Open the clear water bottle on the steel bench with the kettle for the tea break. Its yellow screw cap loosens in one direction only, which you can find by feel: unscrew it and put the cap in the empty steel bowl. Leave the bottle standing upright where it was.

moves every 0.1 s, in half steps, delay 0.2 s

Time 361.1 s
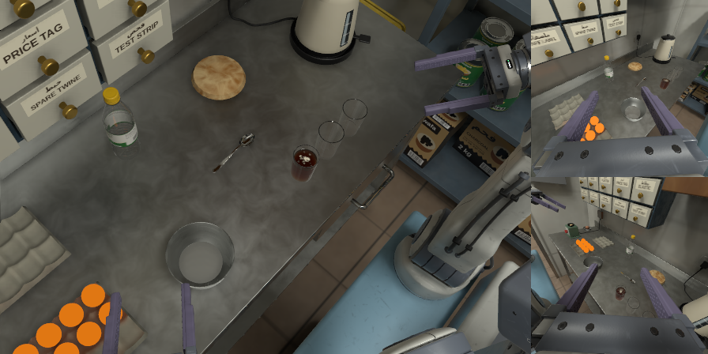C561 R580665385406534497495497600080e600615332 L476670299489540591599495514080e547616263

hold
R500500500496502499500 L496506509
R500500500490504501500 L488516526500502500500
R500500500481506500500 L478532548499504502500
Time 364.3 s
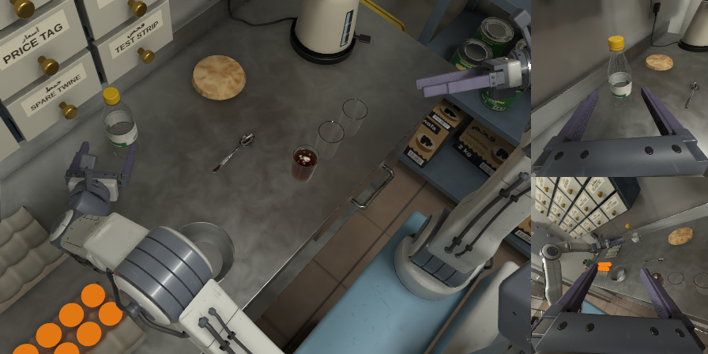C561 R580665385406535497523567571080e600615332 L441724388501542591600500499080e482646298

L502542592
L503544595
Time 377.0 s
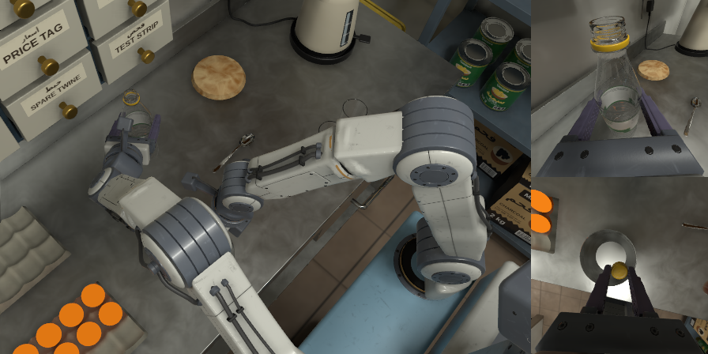C561 R491742341479598506552506585030e555626331 L448729410503543590600500497061e485655311

R480576490 L471536515500498500500
R491552496 L487528506
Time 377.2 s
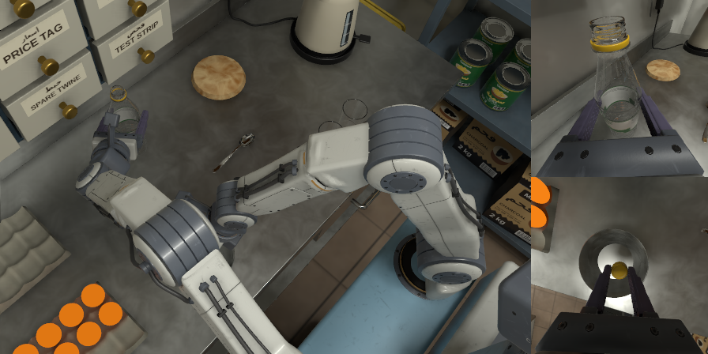C561 R489750340478597506550506586030e548631331 L444732413502543590600500498061e483661313

R495532497 L494522501
R498516499
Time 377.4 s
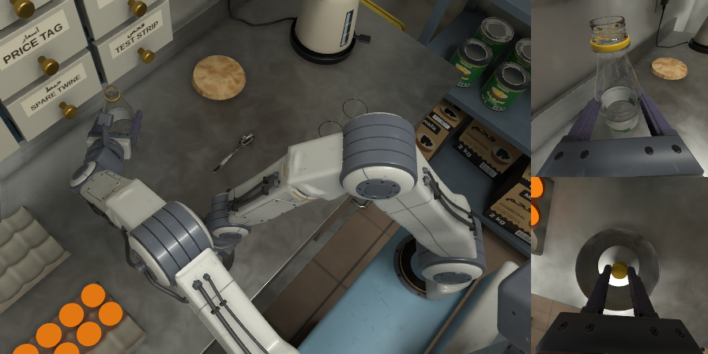C561 R488756339478597506550506586030e544634331 L442735414502543590600500498061e482664313

hold
R500502500
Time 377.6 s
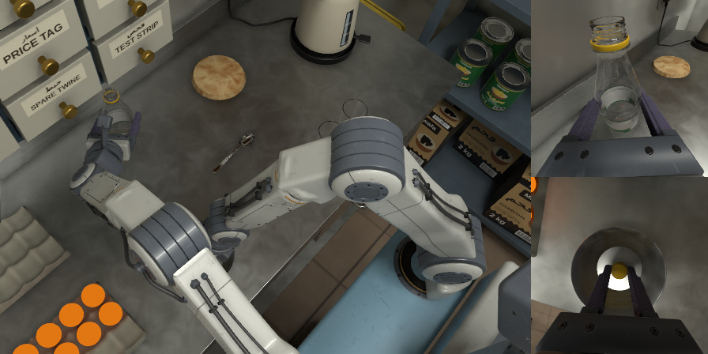C561 R487757339478597506550506587030e543635331 L442736414501543590600500499061e481665314

hold
hold
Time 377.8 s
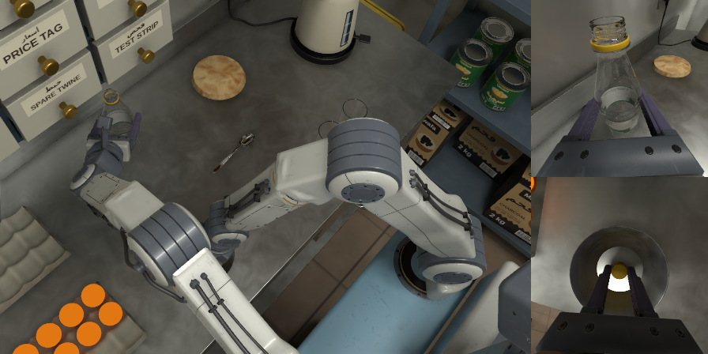C561 R487758339478597506550506586030e542635331 L442736414501542591600500499061e481665314

hold
R500500500500500500516 L500502500500500500519
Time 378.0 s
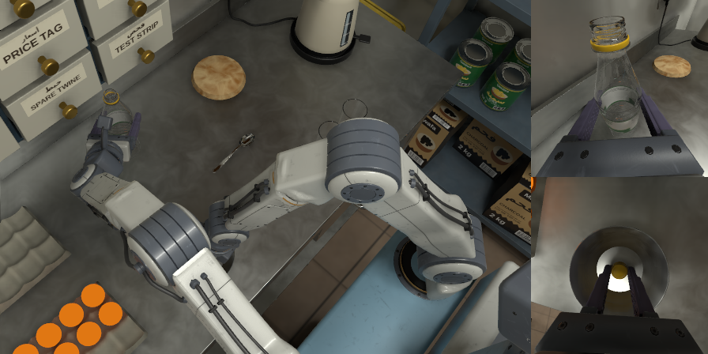C561 R487758339478597506550506586030e542635331 L442736414501542591600500499061e481665314

hold
hold
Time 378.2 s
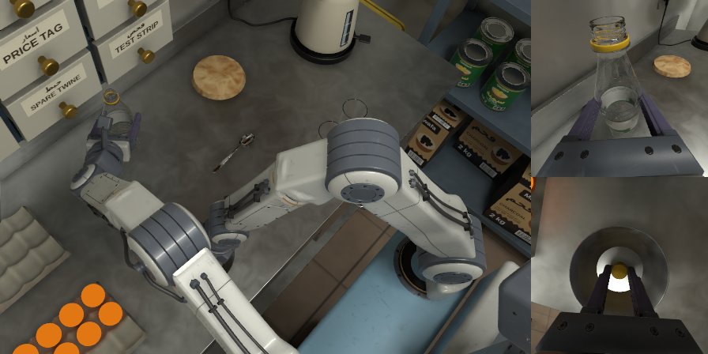C561 R487758339478597506550506586047e542635331 L442736414501543590600500499076e481665314

hold
R502490501 L501494491
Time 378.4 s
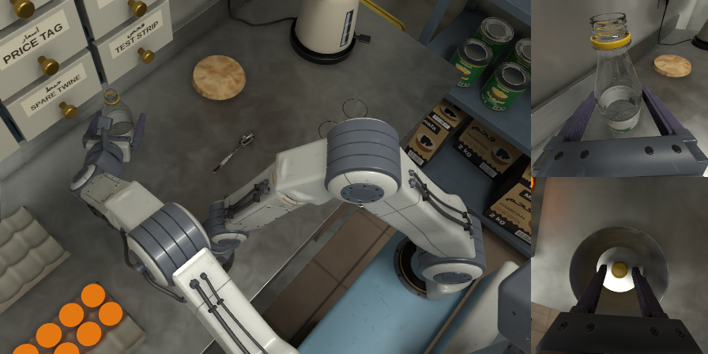C561 R487758339478597506550506586046e542635331 L442737414501543591600500499080e481665314

R503472499 L500486474
R506448499501500503500 L499474447
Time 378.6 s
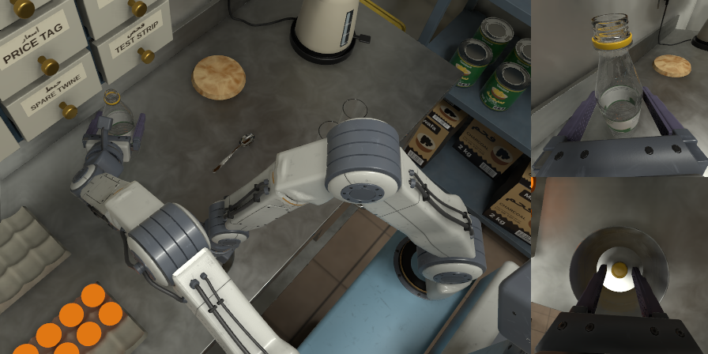C561 R487758339478597506550506586046e543635331 L442737414501543591600500499080e481665314

R507424497501500510500 L499462418
R507408497502500518503 L499452399
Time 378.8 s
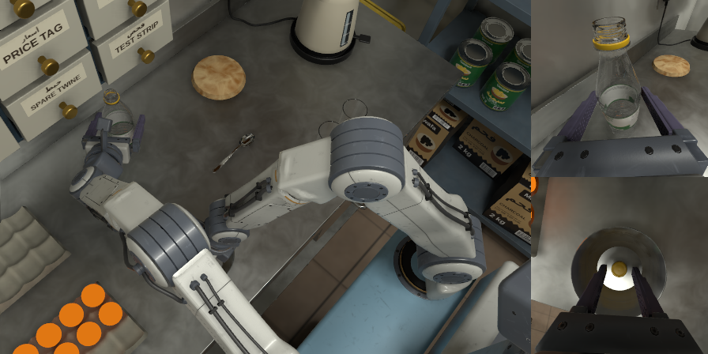C561 R488754339477597506550506586046e545633331 L442735410501542591600500499080e481662312

R504402498503500528500 L499446387
R504404498504500534505 L500448395
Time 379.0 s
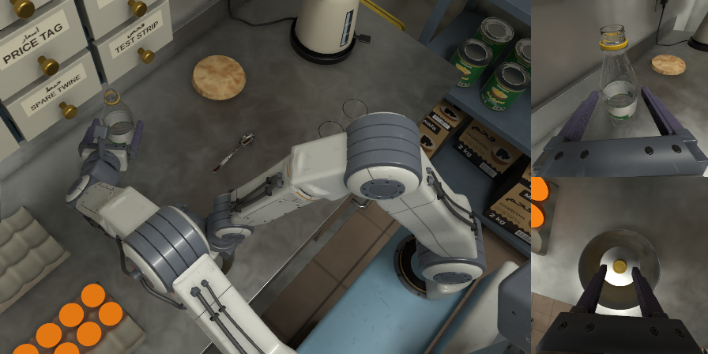C561 R488747339473596506550508586049e551628330 L441731403501542591600500499080e481656307

R501404498505500539500 L500456409
R501412498505500537506 L500470433
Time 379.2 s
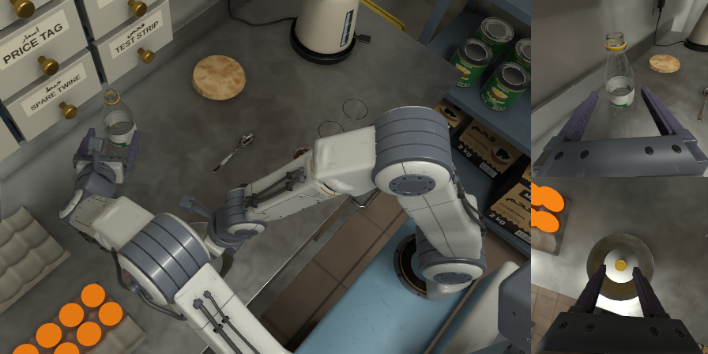C561 R488739339465593508549512587054e559624330 L441727393501542591600500499080e482649301

R501424498504500531500 L501482462
R501446498502500523500
